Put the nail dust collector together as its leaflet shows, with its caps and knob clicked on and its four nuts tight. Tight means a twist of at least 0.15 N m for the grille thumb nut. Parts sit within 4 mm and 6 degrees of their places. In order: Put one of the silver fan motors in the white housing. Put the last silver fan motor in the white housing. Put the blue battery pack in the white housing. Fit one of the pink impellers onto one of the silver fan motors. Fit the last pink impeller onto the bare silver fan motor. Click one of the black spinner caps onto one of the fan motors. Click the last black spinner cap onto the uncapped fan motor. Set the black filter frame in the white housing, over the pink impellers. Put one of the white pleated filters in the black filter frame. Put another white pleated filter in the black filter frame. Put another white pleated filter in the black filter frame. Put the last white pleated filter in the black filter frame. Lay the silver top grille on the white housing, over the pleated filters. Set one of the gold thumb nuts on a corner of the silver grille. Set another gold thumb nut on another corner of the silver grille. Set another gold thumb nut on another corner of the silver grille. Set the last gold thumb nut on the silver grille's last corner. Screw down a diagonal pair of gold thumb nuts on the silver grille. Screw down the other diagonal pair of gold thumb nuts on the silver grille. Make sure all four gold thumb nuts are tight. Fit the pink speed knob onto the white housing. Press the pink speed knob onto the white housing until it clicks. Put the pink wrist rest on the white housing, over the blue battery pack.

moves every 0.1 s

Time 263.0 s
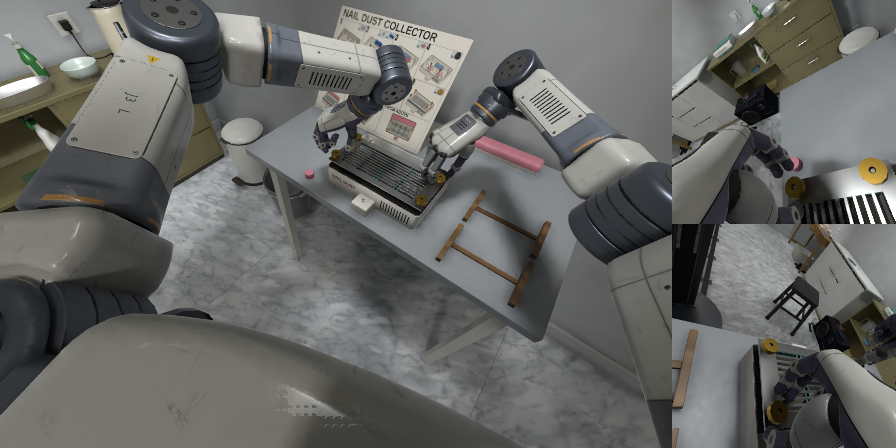C555 R564606360500600500405500467034t515522624i524571625m506571625r490540566l479539560e589558292 L503603381500600500593500464034t514478624i524428626m506428626r490460566l479461560e454534340 E523554

L500510500
Rt500504500i500496500m500495500 L500508500t501496501i500506500m500506500
hold
Rt500504500i500496500m500495500 Lt501496500i500506500m500506500
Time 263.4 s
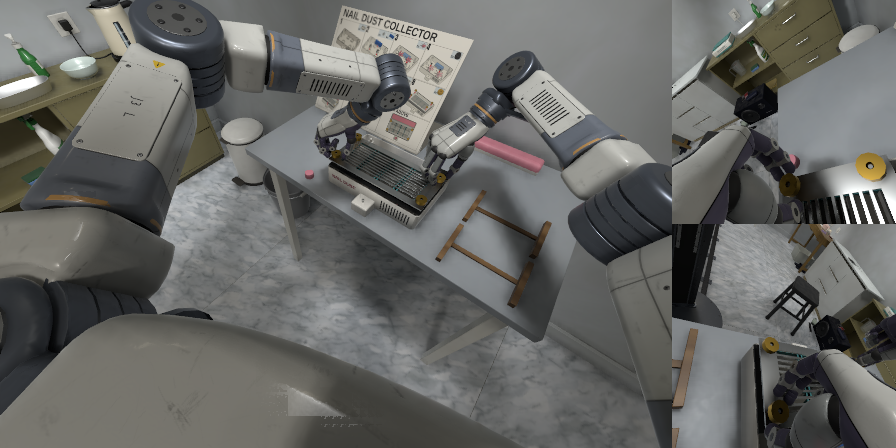C555 R564607360500600500405500468028t515525624i524568625m506568625r490540566l479539560e589558292 L503607381500600500593500464027t515475625i524433626m506432626r490460566l479461560e454536341 E523554

Rt500503500i500496500m500495500 L500500500t500494500i500504500m500505500
Rt500503500i500496500 Lt501491498i499505499m500504499r500500499l500500499
Rt500503500i500496500 Lt501483495i499509497m500507497r500500497l501499498
Rt500499500i499500500 Lt502484494i499510496m500507496l501499497
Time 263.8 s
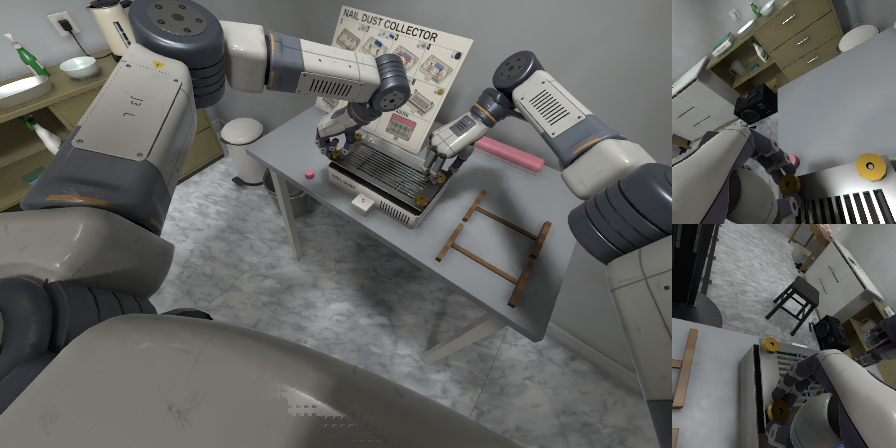C555 R564607360500600500405500468021t515528624i524563625m506564625r490540566l479539560e589558292 L503607381500600500593500464017t515468624i524436625m506438625r490460564l479461558e454536341 E523554

Rt501511497i499496499m500494498r500500499l500500499 Lt501494498i499505498m500502499r500500497
R500500500500502500500t502522493i498491497m500489495r500500497l501500497 L500499500500502500500t501493498i499506498m500502499r500500497l501500498
R500500500500514501500t501518495i499492498m500491496e525502487 L500498500501514500500t501488497i498508498m500504499r500500497l500500498
R499499499500529501500t501516495m499491496r500500497l501501497 L500498500501529500500t501486496i499509498m500505498r500500497l500500498e480488497
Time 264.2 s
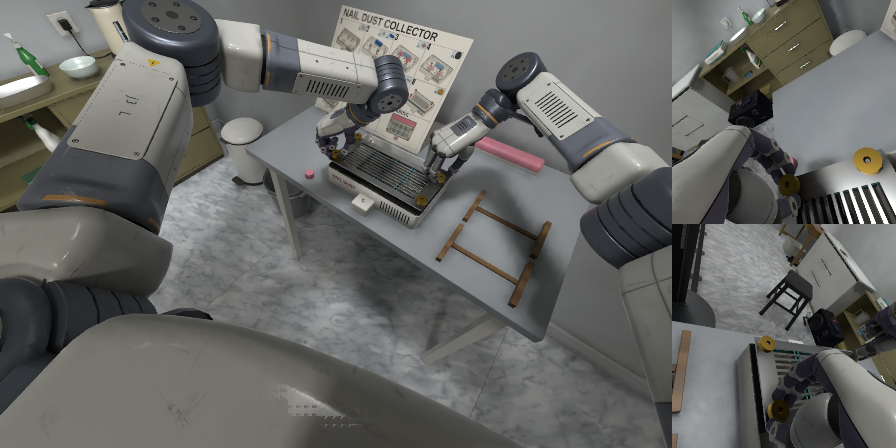C555 R564606360500600500402500479017t516530624i523562625m507562625r490540563l479539557e592558290 L503606381500600500588500453017t515468624i524435625m506438625r490460561l479460555e453535340 E523554

R499499498500544502500t500515496r500500497l501500497 L499497500501544501500t502485495i499511497m500507497r500500497l500500498
R499499499501553502500m499491497r500500497 L499498500501554501500t502486496m500506498l500499498
R498498499501555502500m500492497r500500497l500500498e550500460 L499498499501555500500t502488496i498509497r500499498l500499498e455492492
R498498500501551501500t503513496i499495498r500500497l500500498e538485467 L500498499500551500500t501489497i498508498m500504499l500499498
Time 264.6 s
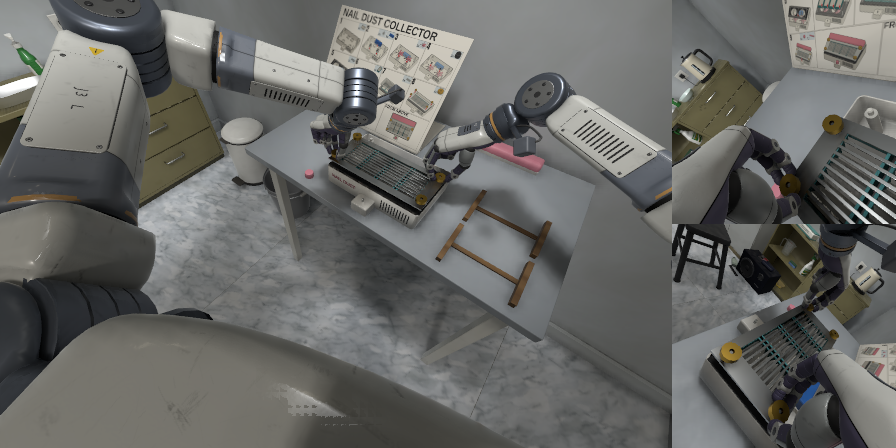C555 R564606359499600500411499545016t514530624i523561625m506562625r490540560l479539554e613560276 L503606381499600501538502408016t515468624i524436625m506438625r491460558l479459552e438531338 E523554

R498499500501548501500t503511497i499496499m500494498l500500498 L500498499500547500500t501491497i499507498r499499498
R499499500501543501500t503509497i500498499m500495498r500501498l500501498 L500498499500542499500t501492498m500503499r499499499l500499499
R499498500501540501500t502508498m500496499e509476491 L500498500501539499500t501493498i499507498e465503489
R499498500501539501500t503507498i500499499e502471498 L501498500501539499500t501495499i499506499m500503499r500498499
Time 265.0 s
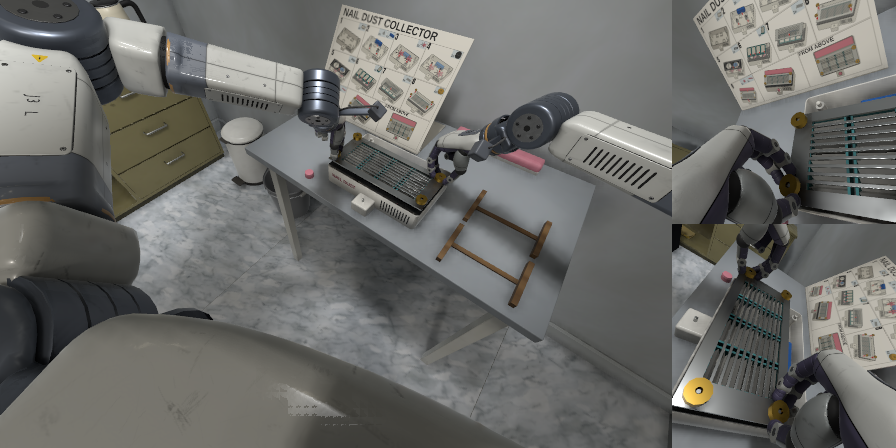C555 R564606359499600501451498587017t514530624i524562625m506562625r491541558l479540552e621552269 L503606381500600502482502402017t515469624i524436625m506438625r490459557l478458551e423532334 E523554

R500499500500540500500t503508498r499501499l500501499 L501498500501539499500m500502499e474501489
R500499500500541500500i499498500m500495498 L501498500500540499500i499505499r500499500e480498490
R499498500500540499500t503509498i499496499m500494497r499501499 L501499499500539499500t501495499i499504499m500501499
R499499500501536499500t503510498m500493497r500501499l500501500 L501499499500536499500t501497499i499503499r500500502l500501501
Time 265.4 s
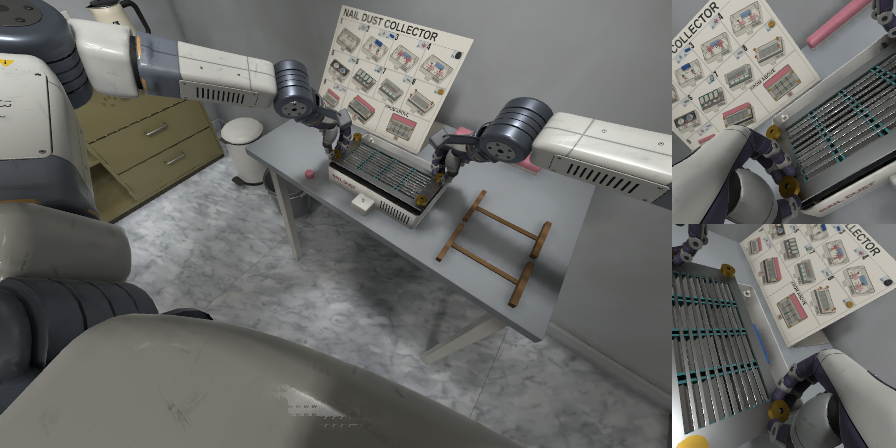C555 R564606359499600502502498600017t515530624i524562625m506562626r490541557l478541551e619544271 L503606381502600501434502425018t515470624i524437626m506437625r490457556l478458551e415531330 E523554

R499499500500534499500r500502499 L501499499501534499500t501497499i500502499r500501502l501501502
R499499499500533499500t502509498m500494498 L501499500501533500500r500501503l501501503e493518500
R499499499499534499500t502508498 L500499499501534500500t501495499i500501500
R499500500499534499500t502506498i499496499 L499500499500535500500t501492498i499502499l500500501
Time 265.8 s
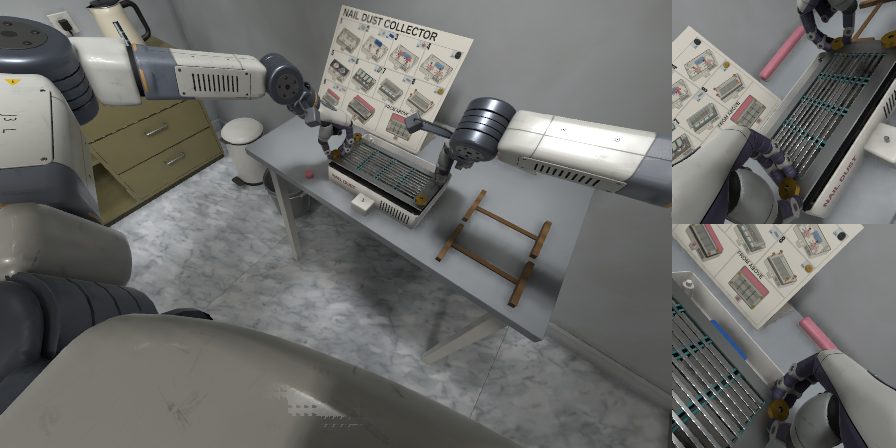C555 R564606359500600502540498592017t515531624i524563625m506563626r490543556l478542551e613544277 L503606381502600501410502455018t516471624i524439625m506437625r490458559l479460554e412537330 E523554

R499500500499536499500e473498521 L499500499500537500500t500490497i499503499m500503499r500499498l500499499
R499500500499540500500 L500500499500540500500l500499498
R499499500500547500500 L500500500500547501500t498490497i500504499m500504498r500499497
R499499500500552500500t501508498i499495499 L500500500500552501500t498489497m500504499l500500498e538515517
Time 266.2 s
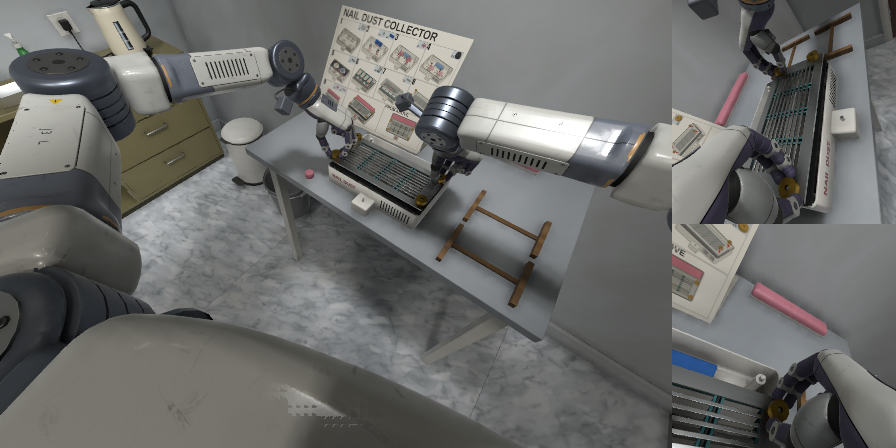C555 R564606360500600502586499550017t516531624i524563625m506562626r490543556l478542551e602545285 L503606381502600500401502517016t517470624i524439625m506437625r490457557l478459552e417546334 E523554

R500498501500557499500 L500500500500557501500
R499499502499560500500m500494497 L500500500500560501500
R499499502499561501500t501508498i499496499e444509520 L500500501500561502500t498490497e569505516
R499500501499557501500t502507498i499497499m500495497 L501501501501557502500t497491498
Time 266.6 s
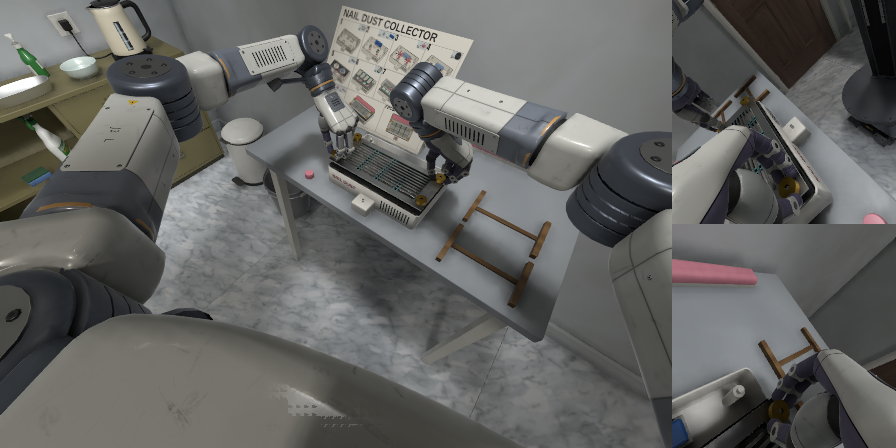C555 R564607360500600501598500483017t515530624i523562625m506563625r490543556l478542551e583550294 L503606381502600500435502576016t517469624i524439625m506437625r490457556l478459551e439551341 E523554

R498501500499550500500t503506499m500495498e447501513 L501501500501551502500t497492498i499503499m500503499
R498502499498539500500m500494498e451498509 L501502500500540502500l500499500
R498500500499522500500t502508498m500494498 L501501499500524502500t497493498i499502500m500502499
R498500500500509500500i499495499m500493498
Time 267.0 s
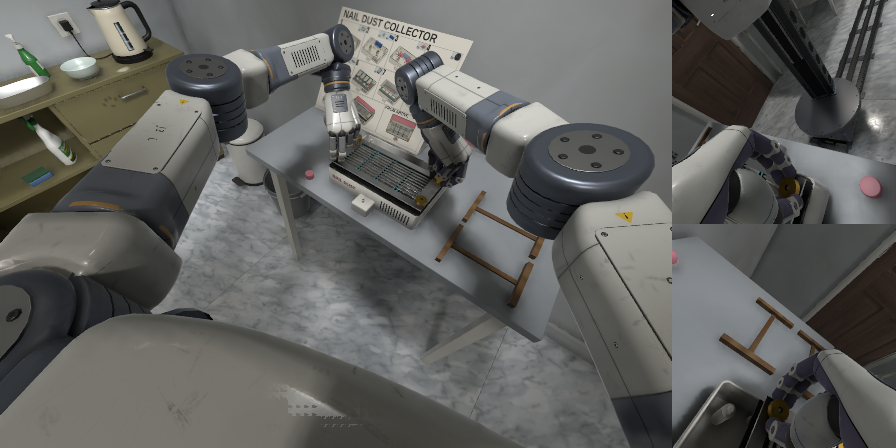C555 R564607360500600500575500434017t516531624i523563625m506563625r490543556l478542551e565550298 L503607381502600500485501599017t517470624i523439625m506437625r490457556l478458551e457551342 E523554

Rt500508498 L501501499t496493498l501500500
Rt500507498 Lt496494499m500501500
R499501500t500506499i499495499m500495498 L501501500500500502500t496495499i500501500l501501501
R499500500500489501500t500503499i500498499m500498499 L501500500500490502500t499497499
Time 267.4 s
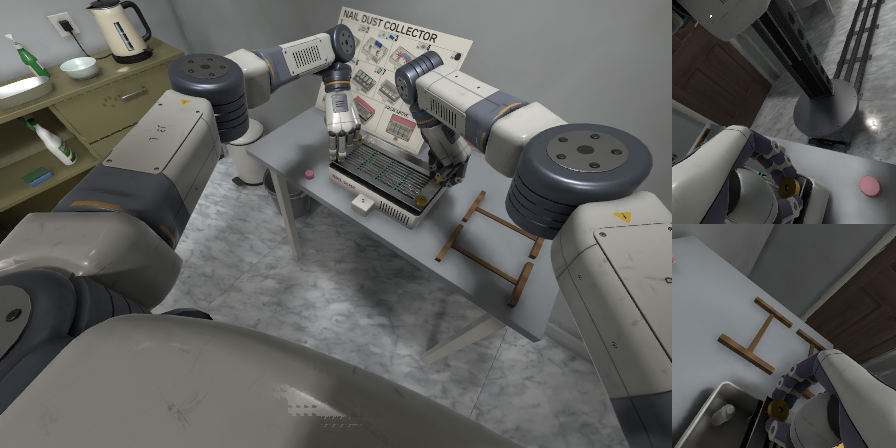C555 R564607360501600501575500434017t516531624i523563625m506562626r490543556l478542551e565550298 L503607382501600500484500599018t516470625i524439625m506437625r490457556l479458551e457551342 E523554

R500499501500474501500t500499500i500501500m500501500 L500499500500475501500t501500500i500499500m500500499l499500500
R500498501500459500500t500497500i500503500m500502500e544492492 L499498500499459501500t500503500i500498500m500498500e452498500
R500497501500449499500t500496500i500505500m500504500 L499497499499448500500t500504500i500496500m500496500
R500496500500442499500t499493500i500507500m500508499r500499502l500499501e550481484 L499498499499442499500t500507499i500491499m500492500r500502502l501501502e431494489
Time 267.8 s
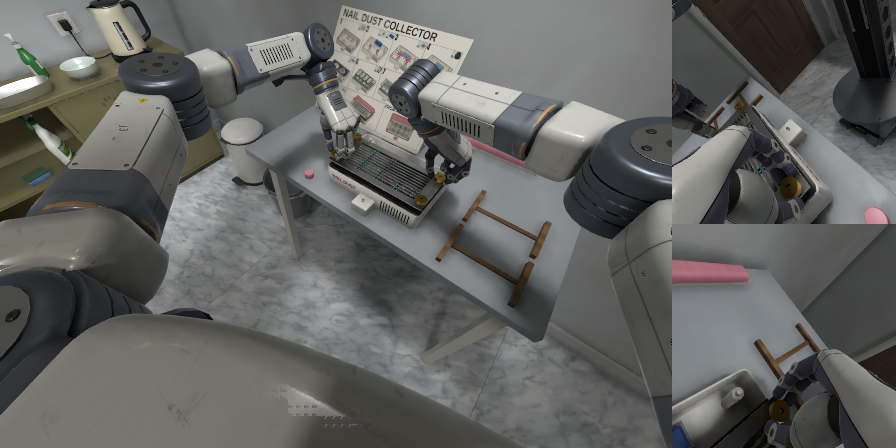C555 R564606360500600501599500485025t516527624i524567625m506566626r490543556l478542551e579546295 L503606381501600500434501575025t516474625i524435626m506434625r490457556l477458551e442550341 E523554

R501497498500440499500m500508499r500500504l501498505 L499498498499440499500t499505500i500492500m500494500r500503504l501501503
R500499496499441499500m500504500r500499504l500499503 L499499498499441499500r500502507l501502505e440489481
R499501497499442500500r500498506l501498505 L500499499500442499500i500499500l500500503
R499501499500447500500l500499504 L500500500500447499500r500500504l500500503e462480482
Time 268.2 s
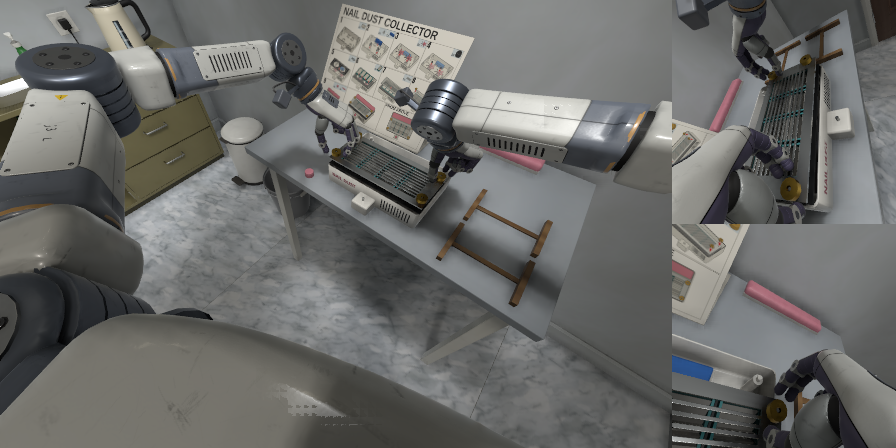C555 R564605360501600500579499561034t516522624i524571625m506572625r490541562l479539556e598539287 L503604381502600500400502506035t515478625i524429625m506429625r490460563l478460556e419545335 E523554

R500500500500455500500t499500500r500500503 L500500500500454499500r500500502l500500502
R500500500500462500500r500500502 L500500500500460499500r500500502e487472490
R501501500500465501500r500500502l501500501 L500501500500464499500l500500501
R501500501501466501500l501500501 L499500500500466500500l501500501
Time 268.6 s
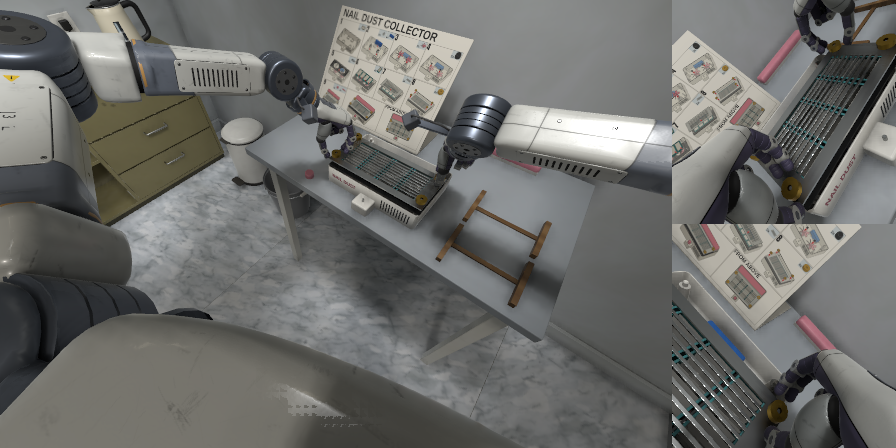C555 R564605360501600501543499590034t515522624i524571625m506572625r490541565l478539559e611539278 L503605381502600501409503458034t515478625i524429625m506429625r490460565l478460558e413536330 E523554

R502500501501468501500 L500501499500467500500e502486498
R501500501501468500500 L500500500500467500500e500500500
R500500501500467500500 L500500501500466500500l500501501e500513503
R500500501500464501500 L499500501500463500500e504519506
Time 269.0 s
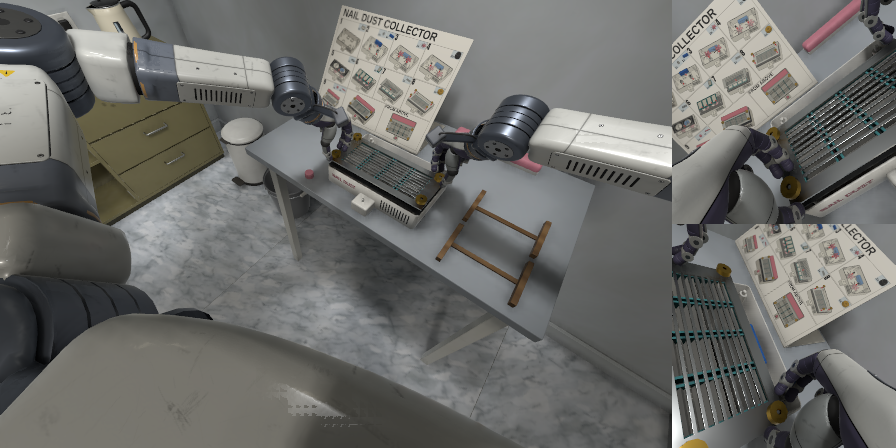C555 R564605360500600502493498600034t515522624i524571625m506572625r490541566l479539559e618540272 L503605381502600501441502419034t515478625i524429625m506429625r490460566l479461559e413535330 E523554

R500500501500462501500 L500500501500461500500e510521509
R501501500501462501500 L500501500500461500500
R501501500501462500500 L501501500500462501500
R500502500500462500500 L501502499499462501500
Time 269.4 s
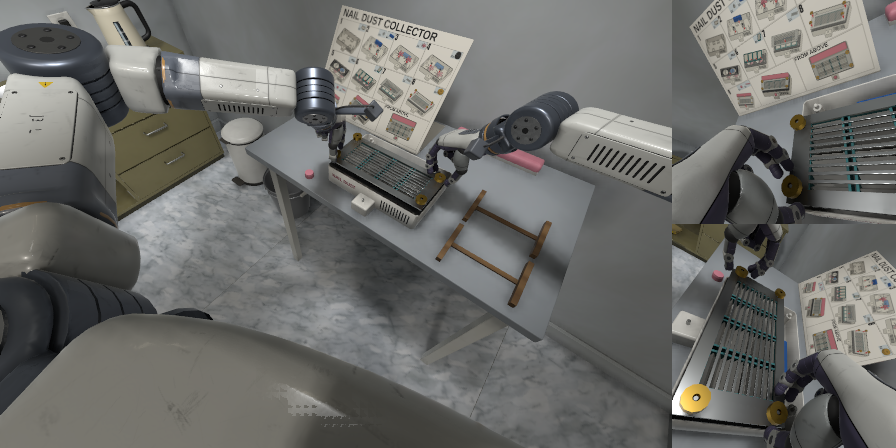C555 R564605360499600502444498583034t515522624i524571625m506572625r490541566l479539559e621545270 L503605381501600502489502401034t515478625i524429625m506429625r490460566l479461559e419540334 E523554

R499501500500460500500e492543509 L501502499499461501500
R499502500500456500500e482553515 L500502500499457500500
R501503499500451500500t500504500i500495500m500495500e471545523 L500501500500452500500t500495500i500504500m500504500
R501502500500447500500 L501501501499446500500t500494500
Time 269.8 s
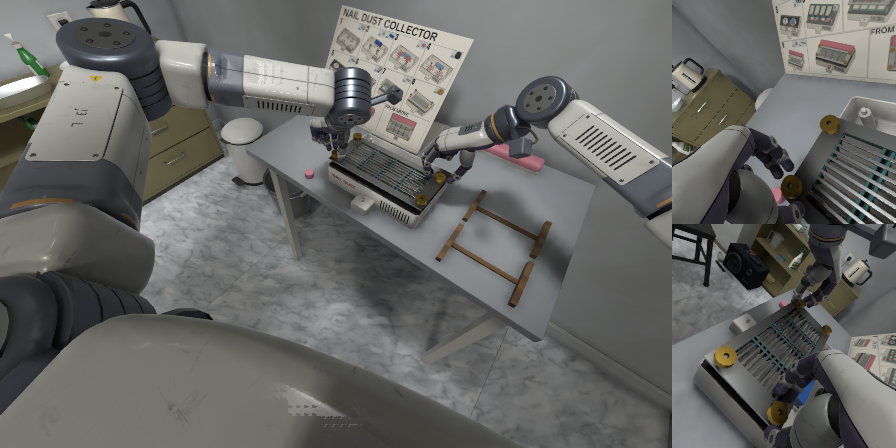C555 R564606360498600501407498536030t515524624i524569625m506569626r490541566l479539559e614562275 L503606381501600502547502412030t515476625i524431625m506431625r490460566l479461559e432540339 E523554

R501501500500444499500i500495500m500495500 L501502501499443500500i500504500m500504500e550505509
R500501501500448498500t500503501i500495500m500495500 L501502500498448500500t500495500i500504500m500504500
R500501501500457497500 L501502499498458500500i500504500m500504500e536502503
R500500501500485498500t500504500 L500501499498486501500t500497499i500501500m500501500
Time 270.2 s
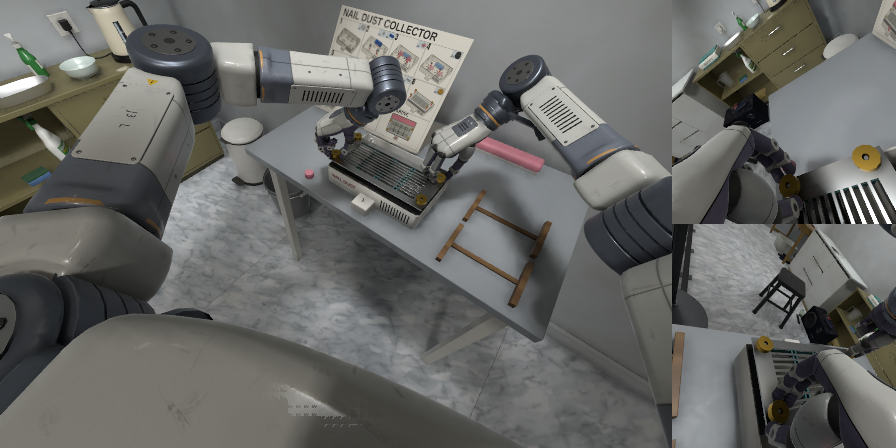C555 R564607360498600500402498478022t515527625i523564625m506564625r490541566l479539559e594560289 L503607381500600501589500454021t516471625i524435625m506435625r490460566l479461559e449543341 E523554

R500498500500516499500t500504499i500498499m500498499 L500498500500516501500t500488497i499504499m500505499r500500498l500500499
R501498499500541500500t500510497i500496499m500496498r500500498l500500498 L499498499501541501500t502481494i499508498m500508497r500500497l501500497
R500498498500552501500t501511497i499494499m500495498r500500497e557511460 L499498499501553501500t501480493i499509497m500508496e456489493
R499498499500555501500t502511497i499493498m500495498l501500497 L498498499500556501500t501482494m500509496r500500497l501499497
